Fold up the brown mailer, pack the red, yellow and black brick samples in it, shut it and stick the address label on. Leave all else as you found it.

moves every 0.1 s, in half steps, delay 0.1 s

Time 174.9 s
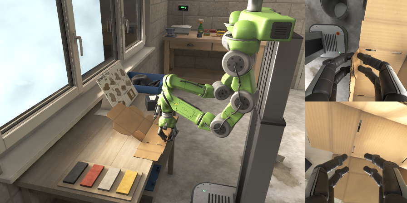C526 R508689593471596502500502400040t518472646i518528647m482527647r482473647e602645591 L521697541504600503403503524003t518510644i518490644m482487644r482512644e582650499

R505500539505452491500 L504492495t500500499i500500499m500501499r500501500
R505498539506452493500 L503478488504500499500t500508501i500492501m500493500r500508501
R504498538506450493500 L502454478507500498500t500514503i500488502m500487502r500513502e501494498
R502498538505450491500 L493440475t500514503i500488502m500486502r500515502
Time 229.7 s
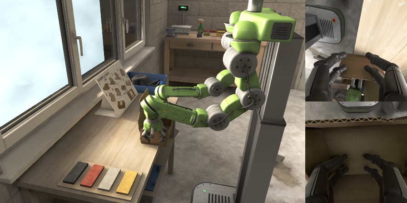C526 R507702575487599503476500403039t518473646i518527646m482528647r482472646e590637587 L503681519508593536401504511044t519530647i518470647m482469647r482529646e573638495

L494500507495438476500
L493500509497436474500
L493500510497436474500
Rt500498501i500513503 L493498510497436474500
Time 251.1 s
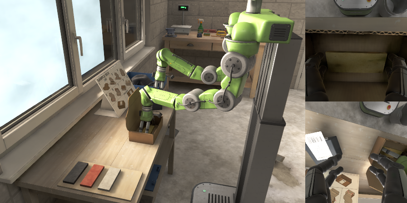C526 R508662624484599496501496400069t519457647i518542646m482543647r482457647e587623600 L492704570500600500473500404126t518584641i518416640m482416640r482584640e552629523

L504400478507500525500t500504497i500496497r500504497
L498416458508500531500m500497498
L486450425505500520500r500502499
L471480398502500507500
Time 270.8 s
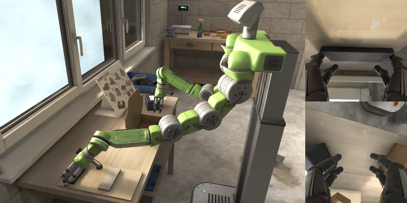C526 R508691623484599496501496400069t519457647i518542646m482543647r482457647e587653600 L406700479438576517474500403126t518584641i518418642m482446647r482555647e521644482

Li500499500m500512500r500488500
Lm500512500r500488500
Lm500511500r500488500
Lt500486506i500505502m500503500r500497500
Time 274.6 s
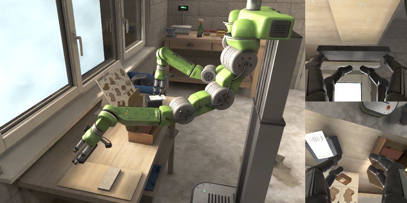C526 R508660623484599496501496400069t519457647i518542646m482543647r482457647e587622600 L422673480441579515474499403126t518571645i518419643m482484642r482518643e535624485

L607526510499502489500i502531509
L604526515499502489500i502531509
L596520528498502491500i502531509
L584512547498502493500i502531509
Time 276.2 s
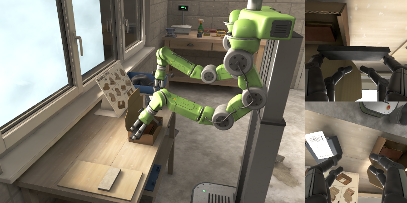C526 R508660623484599496501496400069t519457647i518542646m482543647r482457647e586622600 L477679536445582515473499404126t517571645i518419643m482484642r482518643e582639498

L532500605504502507500i502532509
L532502601504502509500i502532509
L529514587502500507500i502532509
L520536554i502532509
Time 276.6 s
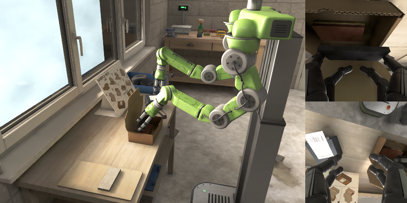C526 R508660624484599496501496400069t519457647i518542646m482543647r482457647e586622600 L484680561439578517472499404126t517572645i518419643m482484642r482518643e581639501

L510554524i502532509
L505556505i502532509
L502546499i502532509
L501532496i502532509
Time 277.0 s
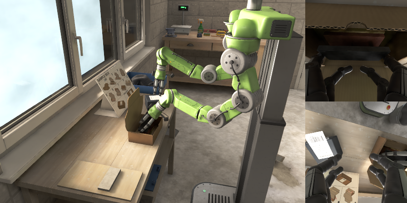C526 R508660624484599496501496400069t519457647i518542646m482543647r482457647e586622600 L486688569438577517473499404126t517571645i518419643m482484642r482518643e580641504

L501520498t500488503i501521507
L502510499t500497501i500505502
Lt500501500i500499500m500499500r500501500
Lt500501500i500498499m500498500r500502500
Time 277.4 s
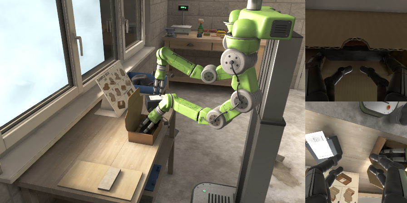C526 R508660624484599496501496400069t519457647i518542646m482543647r482457647e586622600 L486695569438577517473500404126t517573644i518419643m482484642r482518643e580642504

Lt500501500i500498499m500497500r500503500
Lt500501500i500498498m500497500r500503500
Lt500501501i500494496m500489502r500511502
Lt501502501i500490492m500476503r500524503
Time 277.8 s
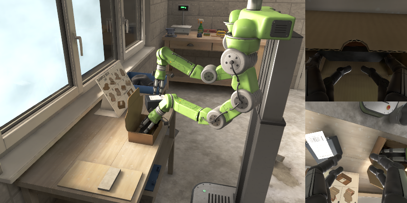C526 R508660624484599496501496400069t519457647i518542646m482543647r482457647e586622600 L486695569438577517473500404126t517575644i518415641m482481643r482521643e580642503

Lt501503500i500485489m500465503r500534503
Lt501507497i500486490m500460502r500539502
Lt500511494i500491494m500460498r500539497
Lt500512492m500469494r500530493
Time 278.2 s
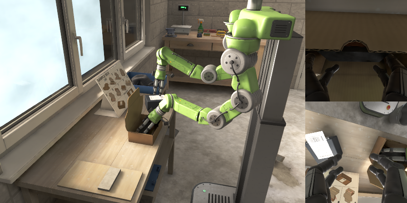C526 R508660624484599496501496400069t519457647i518542646m482543647r482457647e586622600 L486695569439577517473500404126t518579644i518402632m482447647r482554648e580642503

Lt500506495i500497498
Lt500500499m500492496
Lt500497502i500496497
Lt500496503
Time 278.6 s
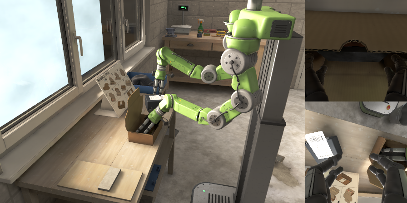C526 R508660624484599496501496400069t519457647i518542646m482543647r482457647e586622600 L486695569438577517473500404126t518589637i518400631m482417642r482583641e580642503

Lt500496503i500495496
hold
Li500495495
Li500495495
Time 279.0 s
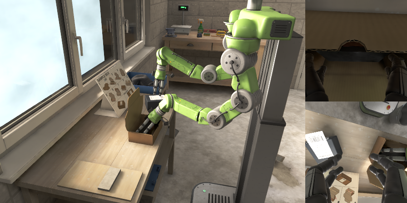C526 R508660624484599496501496400069t519457647i518542646m482543647r482457647e586622600 L486695568438577517473500404126t518584641i518399630m482416641r482583641e580642503

Li500495495
L502484499i500495495
L505444497i500495495
R499494496 L506412493501502498500t500496502i500502501m500505503r500497502
R490484485497498497500 L500412485499508489500t500491505i500510506m500511505r500492505e491486504
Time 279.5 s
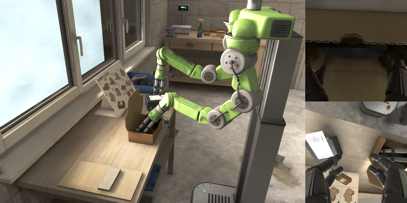C526 R508660624484599496501496400069t519457647i518542646m482543647r482457647e586622600 L487690568438577517473500404126t518584641i518398629m482416641r482583641e580641503

R481476472493496494500 L492426477497514480500t500489505i500513508m500513505r500489505
R473472465493496494500 L484438475496516476500t500491503i500513508m500511503r500489504
R471470465493494494500 L482444474495516474500t500494501i500512508m500509501r500490502
R473470465491494493500 L483444472495516474500i500512508m500512500r500489501
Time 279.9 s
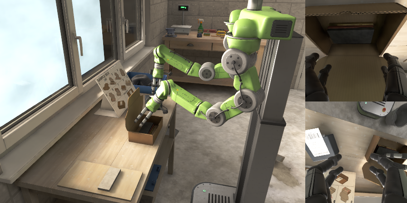C526 R504656619488599492503493400069t519457647i518542646m482543647r482457647e581617601 L486675565449583521465502406126t518573646i518410636m482429646r482573646e577638504

R474470466491496495500 L483442472495516474500i500511507m500513500r500487500
R474470466493496496500 L485442473496518472500t500498500i500511506m500512500r500488500
R474470466493494494500 L485442473496518472500t500496500i500511503m500513500r500488500
R474468466491494493500 L483444472495516474500t500492500i500511502m500513500r500487500
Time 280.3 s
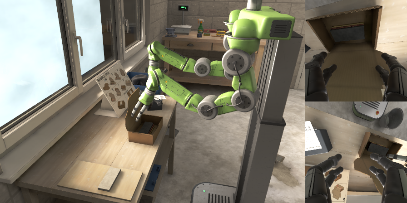C526 R498650611492599486507487401069t519457647i518543646m482543647r482457647e574610601 L483664560468592524455507411126t518569646i518423645m482443646r482559646e566630508

R474468466491496495500 L483444472497516474500t500490500i500511500m500506500r500487500
R472470467493496496500 L485444473497516474500t500490500i500512500m500506500r500495500
R474470468493496494500 L485444473495516474500t500491500i500512500r500496500
R474470466491496493500 L484446475495518474500t500491500i500512500
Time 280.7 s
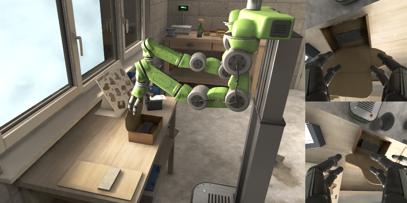C526 R492644604497598481509481402069t519457647i518543646m482543647r482457647e567602601 L480652554489596524446515417104t518558646i518438647m482454646r482545646e554618510

R471472471493496496500 L482446476497518474500t500491500i500512500
R469476479493496496500 L477450479497516474500t500490500i500512500
R466478488 L464454488496512478500t500500501i500504500m500505500r500494500
R461482499498498499500 L439462503497508489500t500503500m500501500r500499500
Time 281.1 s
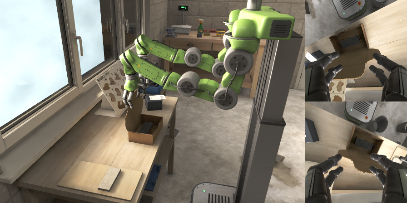C526 R485638598503597475511475404069t519457647i518543646m482543647r482457647e558594600 L476641549511597521440523424078t518547646i518453647m482457646r482544646e540601511

R463488504 L429472515t500499500i500502500m500499500
R478492504 L455484512t500495499i500503500m500498500
Lt500498500m500501500r500499500
L504498499t500493499i500511499m500511499r500489499
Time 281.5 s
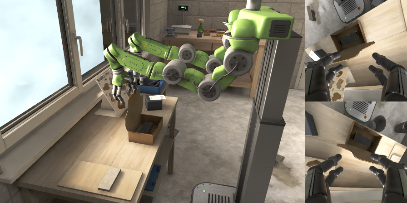C526 R478636598504597474512474404069t519457647i518543646m482543647r482457647e551590601 L463636551518596519438526426074t518546647i518455647m482458646r482542646e526589515

Lt500498500i500501500m500499500r500501500
hold
hold
hold
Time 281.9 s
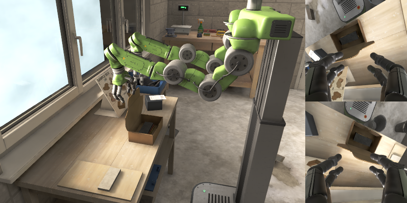C526 R478636598503597475512474404069t519457647i518543646m482543647r482457647e551590601 L464635550516597520438525426067t518542646i518459646m482460646r482540646e526590515

R499500502 L500502500m500499500
R502500501 L501500498
hold
hold
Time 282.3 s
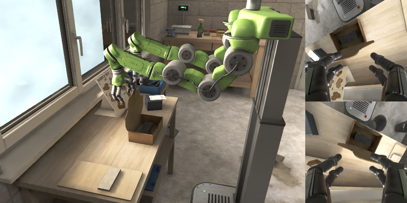C526 R477636599503597475512474404069t519457647i518543646m482543647r482457647e551590601 L463636551516597520438526426069t518542646i518458647m482457646r482543646e526590515

L504500499
R502500501
R501512502500498500500 L502512501500502500500
R501530504500496500500 L499530504500506500500
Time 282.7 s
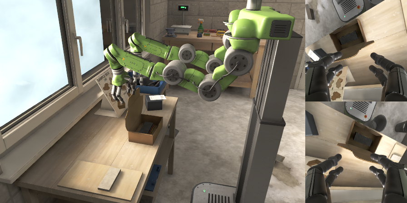C526 R478636598503597475512474404069t519457647i518543646m482543647r482457647e551590601 L463636551516597520438525426069t518542646i518458647m482457646r482543646e526590515

R501546502 L499546504
R502552501 L501552502
R502556501499502502500 L502556499500498500500
R502558501499504502500e499524502 L502558499500496500500e498546499
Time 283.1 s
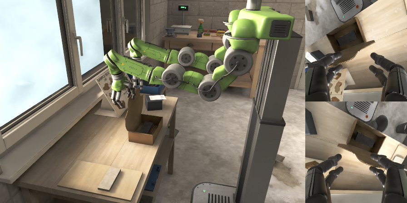C526 R477645599504597475514474404069t519457647i518543646m482543647r482457647e550596602 L463645551517597519436526427069t518542646i518458647m482457646r482543646e525596515

R500560500500504500500 L501560498500496500500
R500560500500506500500 L500562500500494500500
R502542501499520502500 L501542498501480502500
R508518502501540502500 L505518495501460502500
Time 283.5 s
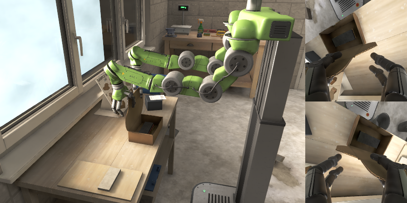C526 R477658599504596474511474404069t519457647i518543646m482543647r482457647e551602602 L462658551517597520439526425069t518542646i518458647m482457646r482543646e525605515

R515500500502550501500 L510498493499448502500
R517496499500550500500 L515496492500448500500
R518498495500548500500 L516498494500454500500
R517498492500544500500 L518498497500458500500i500499500
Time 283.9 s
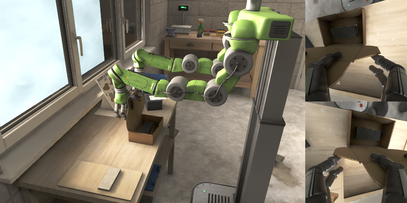C526 R478660600495597475480474405071t518456647i518543646m482543647r482457647e558606601 L463660550509597524466526409069t518543646i518458647m482457646r482543646e531610512

R514500487500540500500 L520498502500460500500
R513500485500538500500i500502500 L519500506500462500500t501500500
R510500480498532499500t500502500 L518500509501468498500i500497500
R508500479498526499500i500503500 L517500513501474498500
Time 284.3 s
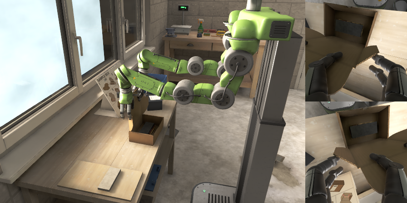C526 R481660598487597478453474416069t518456647i518541646m482543647r482457647e565609599 L466660550501597526494526404068t518543646i518459647m482457646r482543646e539613511

R504500478500520500500i500503500 L516500517500480500500i500496500
R502500478500514500500t501502500i500503500 L515500519500484500500
R500500477498510499500t501503500 L513500520501488498500i500496500
R498500477498508499500 L510500522501492498500i500496500
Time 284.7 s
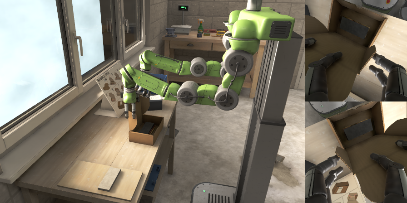C526 R482660594484597480441474423070t518456647i518542647m482543647r482457647e568610596 L469660553497597526507526404069t518544646i518458647m482457646r482543646e543615511

R497500480i500502500 L508500517t501498500
R500500492500502500500 L505500510i500495500
R502498507500494500500 L499498496500506500500t501497500
R507494521500482500500 L493494481500518500500t500497501
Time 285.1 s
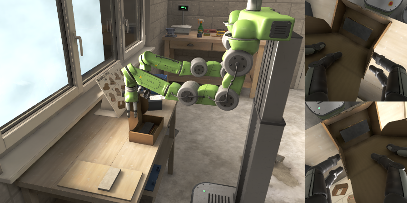C526 R481660591483597480438474426071t519457647i518544647m482543647r482457647e568610595 L470660556497597526512526404071t519545646i518458647m482457646r482543646e543615512

R503488520502476499500i500499500 L486486475498530499500
R496484507509474496500 L484476475500538500500t500497500i500501500
R489476487517472492500 L485456479500540500500t500497500i500503500
R485472466522472490500i500499500 L487432486500536500500e462456504
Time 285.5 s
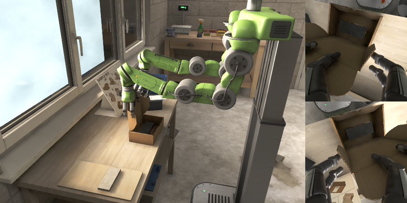C526 R481658594488597480450477417071t519457647i518544647m482543647r482457647e565608596 L468658552502597526493526404073t519543647i518454647m482457646r482543646e539612511

R482468455526472489500 L490408491500528500500t499500500
R480466453528472489500 L495392495500518500500t499502499
R489474466526480512500 L491418495498496499500
R499484483523492544500t500499500 L483462495498472499500
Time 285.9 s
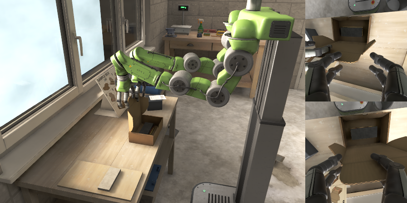C526 R477653586498600497468496405069t519459647i518543647m482543647r482457647e555600590 L465640550507597525473526407069t518542647i518456647m482457646r482543646e533600512

R509492496521500564500 L481492494496458501500
R513490499521500571500 L481498494496454501500
R519496499521500573500 L496506484495472503500
R526502495522500575500 L518520466494498507500
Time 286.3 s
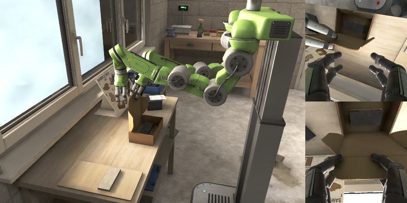C526 R476650584461591512472500404070t519458647i518543647m482543647r482457647e574616586 L461635548501597524498524403070t518543646i518457647m482457646r482543646e531596512

R533506493522502575500 L539532451491520510500
R536510492522502575500 L551536446489532509500
R537512494523500573500 L555536445489536509500
R538516492523500571500 L554536449490534507500
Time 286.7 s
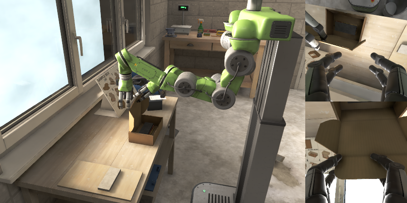C526 R480650583425562523471499404069t519458647i518543646m482543647r482457647e603633588 L466640541497598519491519402070t518543646i518457647m482457646r482543646e540604508

R538518490522500567500 L549534452490532507500
R538522490520500562500 L547530453490530505500
R537526488516498552500i500499501 L541526460493526504500
R532530488510498532500 L523516477495516503500
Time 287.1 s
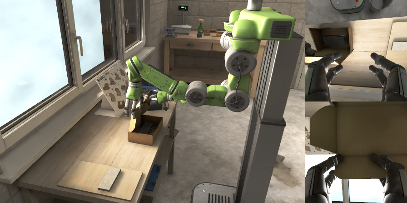C526 R488652582405511530470500405070t519458647i518543646m482543647r482457647e619644593 L477648529494599513465510407070t518543646i518457647m482457646r482543646e551613504

R527536491505498512500
R523540494m500501500 L502500501
R520538495i500500499
R516536496501500498500m500502500
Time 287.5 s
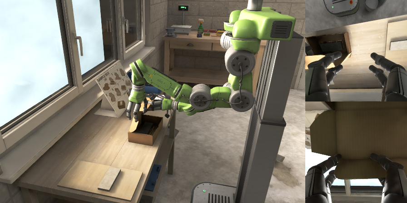C526 R494658579404497529471499404069t519458647i518542647m482542647r482457647e622648595 L480650526494599511458507410070t518543646i518457647m482457646r482543646e554615503

R509538498 L502498499
R506542500499500496500i500501500
R504546501498500493500
R501540504m500503500
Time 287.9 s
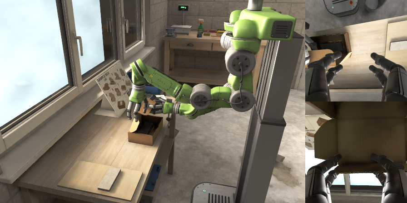C526 R495662579404496529471500404069t519458647i518542646m482542647r482456647e622649596 L481650525494599511458507410070t518543646i518457647m482457646r482543646e554615503

R503530505496500486500r500502500
R512512503491500473500m500504500
R520492502487500459500m500504501r500502500
R529472500485500450500m500504501
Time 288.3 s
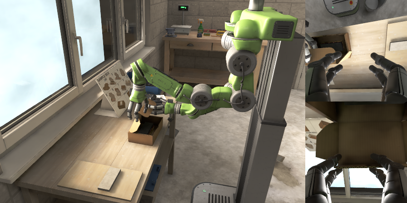C526 R497663578404503529471500404069t519458647i518543647m482542646r482457646e623648597 L481650525494599511458507410070t518543646i518457647m482457646r482543646e554615503

R535452500484500448500r500501500
R539438501482500445500r500500501
R535438500485498450500m500499500r500499500
R521460498490498470500
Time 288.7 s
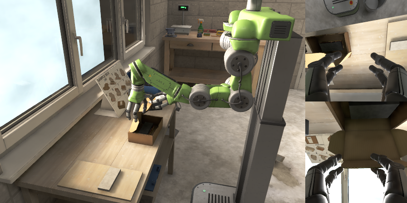C526 R504656579413540527471500404070t519458647i518543647m482546647r482458647e626639598 L480651526494599511458507410070t518543646i518457647m482457646r482543646e554615503

R508486500497500489500m500498500
Rm500498500
hold
hold
